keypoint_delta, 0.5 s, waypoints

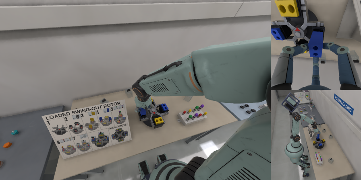R 48 503 327, 5 97 25, -97 -1 25, 38, tips 0 -26 146, 24 14 146, -24 14 146. Base. Camera 683, 0 73 69, 100 0 0

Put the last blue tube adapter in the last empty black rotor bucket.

R501522500483501502512501494t500506498i492495497m506496498 B500500500
